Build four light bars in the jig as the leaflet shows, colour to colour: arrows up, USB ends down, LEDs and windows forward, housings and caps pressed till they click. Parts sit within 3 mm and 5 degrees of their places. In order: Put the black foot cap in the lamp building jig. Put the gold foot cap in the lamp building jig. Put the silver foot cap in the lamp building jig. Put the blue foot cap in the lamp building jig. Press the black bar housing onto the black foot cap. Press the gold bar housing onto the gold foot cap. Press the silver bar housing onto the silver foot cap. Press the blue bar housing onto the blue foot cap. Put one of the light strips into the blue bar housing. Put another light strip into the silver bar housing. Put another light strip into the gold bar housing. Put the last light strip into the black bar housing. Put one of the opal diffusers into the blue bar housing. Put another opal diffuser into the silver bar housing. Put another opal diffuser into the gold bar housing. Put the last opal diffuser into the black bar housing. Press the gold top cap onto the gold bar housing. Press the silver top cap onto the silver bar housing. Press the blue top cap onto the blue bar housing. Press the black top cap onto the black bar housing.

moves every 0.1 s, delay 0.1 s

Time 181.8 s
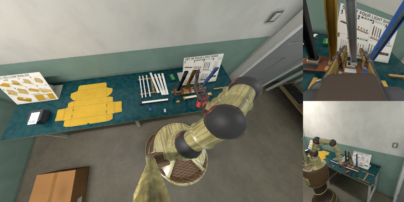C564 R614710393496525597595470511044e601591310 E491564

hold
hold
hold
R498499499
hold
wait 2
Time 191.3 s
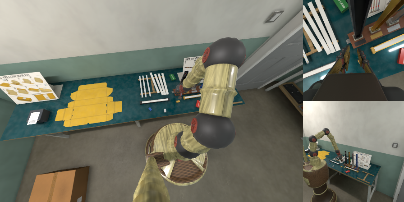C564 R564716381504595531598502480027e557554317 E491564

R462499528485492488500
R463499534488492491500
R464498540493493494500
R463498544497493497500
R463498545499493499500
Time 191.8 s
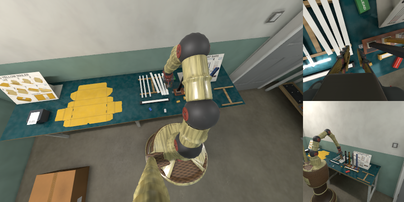C564 R544716399520598510598481496027e539560332 E491564

R462499546500493500500
R461501546500494500500
R460503546500495501500
R458504544499496503500
R457505542499496504500
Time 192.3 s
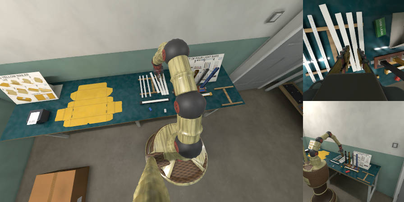C564 R523717424519598510598480507027e527573343 E491564

R456506540499497505500
R455507537499497507500
R454509533498498508500
R456510528498498509500
R463511520499498508500
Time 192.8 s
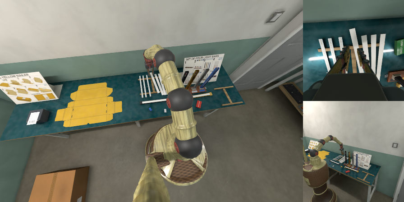C564 R498722444509600505599491513027e518593354 E491564

R474510514499499507500
R486508507500499505500
R495505503501498503500
R500501500501498501500
hold
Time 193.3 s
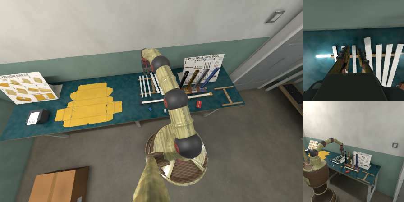C564 R487728450500600504599499516027e515606358 E491564

hold
hold
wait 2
R503498498
hold
R503497499
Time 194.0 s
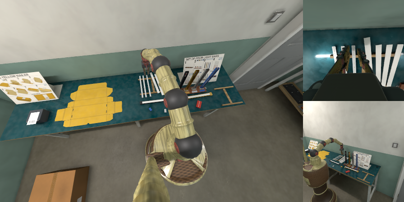C564 R488728449500600504599499516027e515606358 E491564

R502497499
hold
hold
R501499499
R501501499
R500506500500500501500
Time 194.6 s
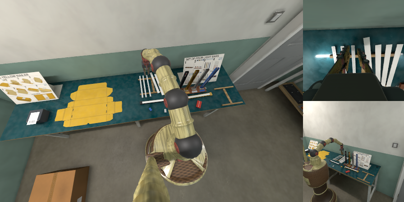C564 R488728450500600504599499516027e515606359 E491564

R500511500
R501514499
R501513499
R501510499
R501506499
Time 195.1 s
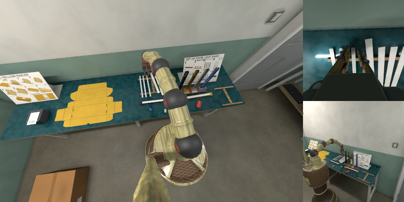C564 R488735450500600503599500516027e515611360 E491564

R501502499
hold
hold
R501497499500500500481
hold
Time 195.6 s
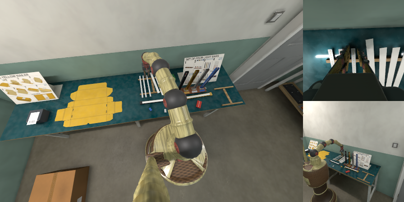C564 R488737450499600504599500516026e515613360 E491564

R501498499
hold
hold
hold
hold
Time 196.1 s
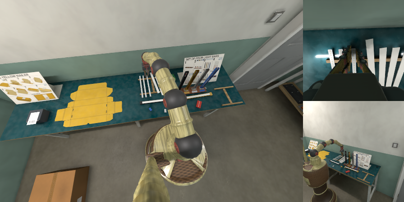C564 R488737450500600504599500516015e515613360 E491564

hold
hold
hold
hold
hold
R501494499
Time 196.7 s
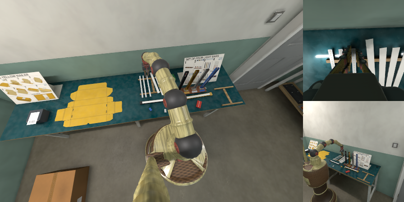C564 R488737450500600504599500516014e515613360 E491564

R501489498
R504479496
R508470493501500500500
R516460490502501499500
R524455486503502498500
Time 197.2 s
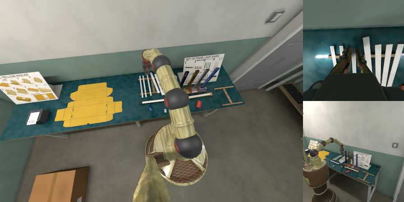C564 R490727448500600505599500516014e516605358 E491564

R532451489506504498500
R536450495510505498500
R537449503515506499500
R537447508519507501500
R535444510520507504500
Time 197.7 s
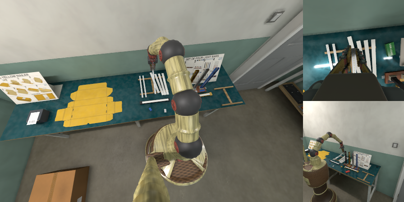C564 R507702447503597525600495507014e524576347 E491564

R533443509520507506500
R532442506520506507500
R532442503519506507500
R533442500518506507500
R532445499516505507500
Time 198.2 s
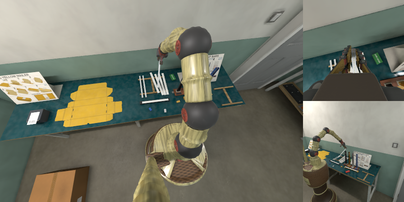C564 R524672451497581559600507495014e536554328 E491564

R527458498512504505500
R521469499509503502500
R517477499507502502500
R517476498507502502500
R521472496508502503500
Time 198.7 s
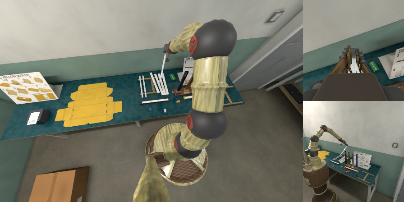C564 R535653450496567574598516491014e542543316 E491564

R530459494511502504500
R537450492513503504500
R540447490514505504500
R541449489514505503500
R542450488514504502500
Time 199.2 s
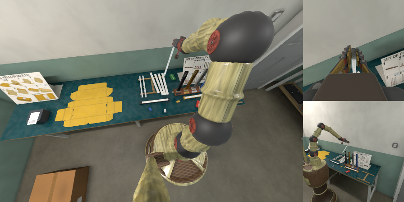C564 R552630447497549587596525490014e548534304 E491564

R542451487514504501500
R542451485514504501500
R542452482513504500500
R543453480513504500500
R543454479513503499500
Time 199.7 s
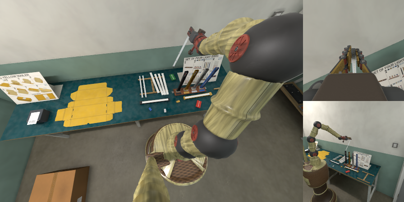C564 R575605439502525597595529490014e552528289 E491564

R542455478513502498500
R542456476513502497500
R541457473512501496500
R540459470511499494500
R539463467510497492500
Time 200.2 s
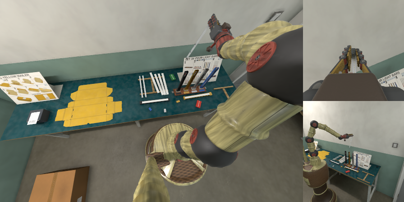C564 R597582427505503600596526495014e554526278 E491564

R538470464509496489500
R537482463507495487500
R533497465504494488500
R527515470501494490500
R518528477498495492500
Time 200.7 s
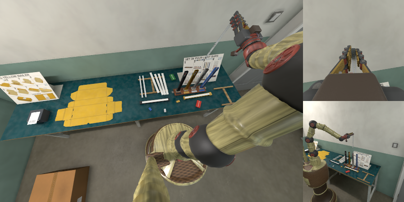C564 R616573408494491599600506506014e558525273 E491564

R508533486497496495500
R501529492497496498500
R497519496498496499500
R497510497499497499500
R498503498
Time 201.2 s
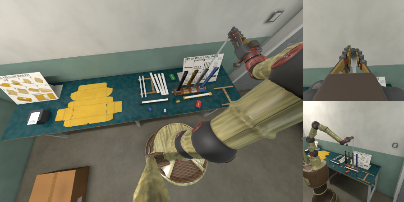C564 R619587403486496599599500514014e566528277 E491564

R498499498500499500500
hold
Re506490506
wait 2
R498498499
R497498499
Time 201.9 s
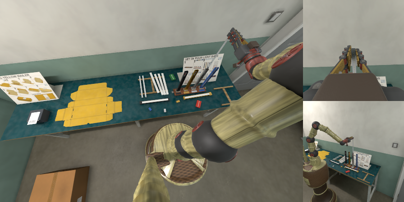C564 R619588403485496599599500515014e567528278 E491564

hold
Re505490505
Re505490505
Re505490505
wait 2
R499499498
R499500497
R499502497
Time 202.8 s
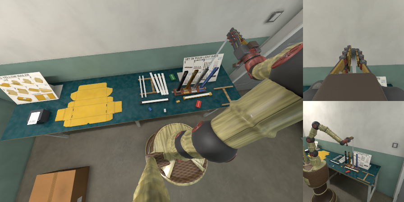C564 R619588403485496599599500515014e567528278 E491564

R499503498
R499504498
R499504498
R499503498
R499503499
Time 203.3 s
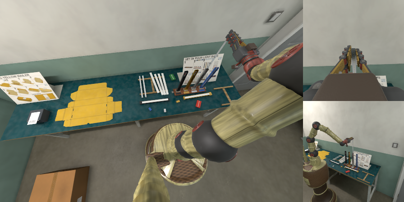C564 R619591402485496599599500515014e568529278 E491564

R499502499
hold
hold
hold
R499502499
R500506500
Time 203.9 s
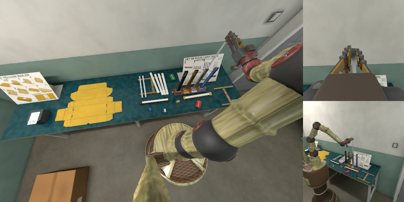C564 R619592402485496599599500515014e569529279 E491564

R501512502499500501500
R502517503
R502523503498501501500
R502527503498501501500
R501528503498500501500
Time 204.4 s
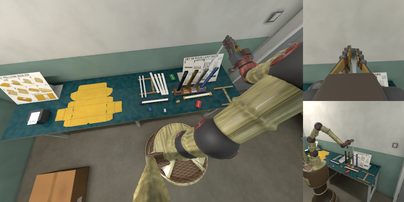C564 R620601404485498599599502515014e573532283 E491564

R501528503499500501500
R501525502499500501500
R501521500
R500514499499500500500
R499508499
